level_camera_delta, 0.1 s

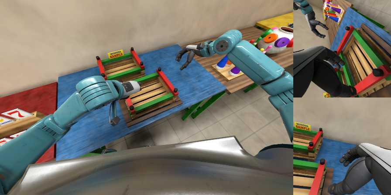R 191 370 462, -44 90 -5, -10 0 99, 63, tips 15 8 125, 21 85 125, 4 86 126. L -82 380 258, -26 89 37, -81 0 -58, 63, tips 15 -8 125, 21 -85 126, 4 -86 125. Base. Camera 608, 0 85 53, 100 0 0

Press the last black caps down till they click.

done
